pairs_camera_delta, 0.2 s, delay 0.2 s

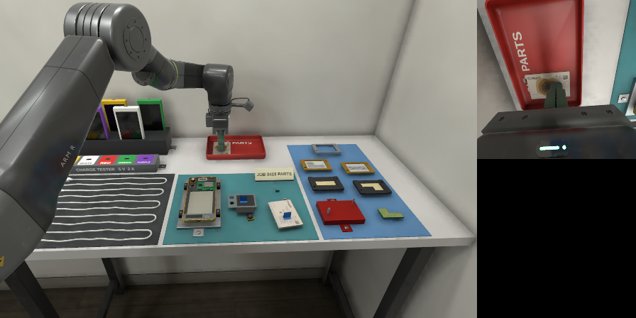R -56 -40 907, -1 85 53, 3 53 -85, 0. Base. Camera 472, 1 -85 -53

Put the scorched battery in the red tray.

position x=+0 y=-1 z=+0 grip=+19 | base forward=+0 left=+0 turn_left=+0.0
